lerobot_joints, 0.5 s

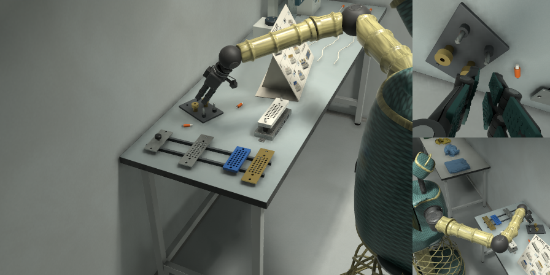R joints 98 56 73 99 -112 -56 49, 888 -337 108, 53 2 -85, -5 100 -1, 17. Torso joints 609. Base. Camera 13 1145 1140, 41 -70 -58, -88 -47 -5
{"j1.pos": 98.0, "j2.pos": 55.6, "j3.pos": 73.4, "j4.pos": 98.8, "j5.pos": -111.5, "j6.pos": -56.5, "j7.pos": 48.9, "grip.pos": 15, "t1.pos": 608.6, "forward.pos": 0.0, "left.pos": 0.0, "turn_left.pos": 0.0}

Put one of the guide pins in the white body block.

{"j1.pos": 96.3, "j2.pos": 55.4, "j3.pos": 73.9, "j4.pos": 98.4, "j5.pos": -112.8, "j6.pos": -55.6, "j7.pos": 50.0, "grip.pos": 15, "t1.pos": 609.3, "forward.pos": -0.1, "left.pos": 0.0, "turn_left.pos": 0.0}
